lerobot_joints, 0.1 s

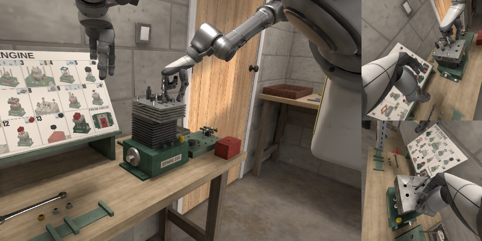R joints 102 58 -110 122 59 -31 57, 609 -70 255, 0 -1 -100, 67 74 -1, 9, tips 16 32 135, 17 67 135, 7 48 71, -11 44 63. L joints 122 76 -124 129 76 -30 49, 594 194 353, 0 0 -100, -81 58 0, 66, tips 12 -10 134, 26 -92 135, 7 -92 135, -11 -44 71. Torso joints 690. Base. Camera 42 512 422, 64 -71 -29, -73 -68 6
{"right_j1.pos": 101.7, "right_j2.pos": 58.3, "right_j3.pos": -110.0, "right_j4.pos": 121.7, "right_j5.pos": 58.6, "right_j6.pos": -30.6, "right_j7.pos": 56.8, "right_grip.pos": 9, "right_thumb_x.pos": 15.5, "right_thumb_y.pos": 32.3, "right_thumb_z.pos": 134.5, "right_index_x.pos": 16.9, "right_index_y.pos": 67.4, "right_index_z.pos": 135.1, "right_middle_x.pos": 7.1, "right_middle_y.pos": 47.6, "right_middle_z.pos": 71.3, "right_ring_x.pos": -10.7, "right_ring_y.pos": 44.5, "right_ring_z.pos": 63.0, "left_j1.pos": 122.4, "left_j2.pos": 75.9, "left_j3.pos": -123.9, "left_j4.pos": 128.8, "left_j5.pos": 76.3, "left_j6.pos": -30.0, "left_j7.pos": 48.8, "left_grip.pos": 64, "left_thumb_x.pos": 11.9, "left_thumb_y.pos": -9.7, "left_thumb_z.pos": 133.8, "left_index_x.pos": 25.6, "left_index_y.pos": -91.6, "left_index_z.pos": 135.4, "left_middle_x.pos": 6.7, "left_middle_y.pos": -92.1, "left_middle_z.pos": 135.2, "left_ring_x.pos": -11.0, "left_ring_y.pos": -43.5, "left_ring_z.pos": 71.2, "t1.pos": 690.3, "forward.pos": 0.0, "left.pos": 0.0, "turn_left.pos": 0.0}

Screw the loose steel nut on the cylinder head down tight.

{"right_j1.pos": 106.5, "right_j2.pos": 57.4, "right_j3.pos": -115.8, "right_j4.pos": 119.6, "right_j5.pos": 68.5, "right_j6.pos": -21.0, "right_j7.pos": 42.5, "right_grip.pos": 2, "right_thumb_x.pos": 16.5, "right_thumb_y.pos": 38.3, "right_thumb_z.pos": 134.5, "right_index_x.pos": 17.0, "right_index_y.pos": 66.1, "right_index_z.pos": 135.2, "right_middle_x.pos": 7.1, "right_middle_y.pos": 46.9, "right_middle_z.pos": 80.7, "right_ring_x.pos": -10.8, "right_ring_y.pos": 43.6, "right_ring_z.pos": 71.0, "left_j1.pos": 122.6, "left_j2.pos": 75.8, "left_j3.pos": -123.8, "left_j4.pos": 128.8, "left_j5.pos": 76.5, "left_j6.pos": -30.0, "left_j7.pos": 48.7, "left_grip.pos": 64, "left_thumb_x.pos": 11.8, "left_thumb_y.pos": -9.3, "left_thumb_z.pos": 133.9, "left_index_x.pos": 25.7, "left_index_y.pos": -91.5, "left_index_z.pos": 135.4, "left_middle_x.pos": 6.6, "left_middle_y.pos": -92.3, "left_middle_z.pos": 135.3, "left_ring_x.pos": -11.0, "left_ring_y.pos": -43.3, "left_ring_z.pos": 70.7, "t1.pos": 689.6, "forward.pos": 0.0, "left.pos": -0.1, "turn_left.pos": 0.0}
